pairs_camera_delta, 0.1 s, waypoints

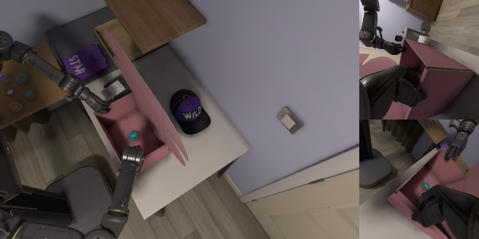R -183 187 1020, 25 60 76, -51 -59 63, 9, tips 12 27 104, 19 49 105, 3 49 105, -8 34 52, -17 33 46. L -358 -56 1135, 44 9 89, -54 -77 34, 7, tips 14 -29 104, 21 -49 105, 7 -49 105, -8 -33 51, -18 -33 46. Base. Camera 1169, 0 -41 -91

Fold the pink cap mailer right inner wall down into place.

R: position x=+3 y=+4 z=-2 rotation rx=-0.4 ry=+0.3 rz=+0.0 grip=-9 thumb thumb_x=+5 thumb_y=+32 thumb_z=-17 index index_x=-2 index_y=-18 index_z=-9 middle middle_x=+1 middle_y=-18 middle_z=-10 ring ring_x=+0 ring_y=+0 ring_z=-2 little little_x=+0 little_y=+0 little_z=-2 | L: position x=+2 y=+4 z=-1 rotation rx=+0.1 ry=+0.1 rz=+0.0 grip=-7 thumb thumb_x=+3 thumb_y=-31 thumb_z=-17 index index_x=-4 index_y=+17 index_z=-8 middle middle_x=-2 middle_y=+15 middle_z=-8 ring ring_x=+0 ring_y=+0 ring_z=-2 little little_x=+0 little_y=-1 little_z=-2 | base forward=+0 left=+0 turn_left=+0.0
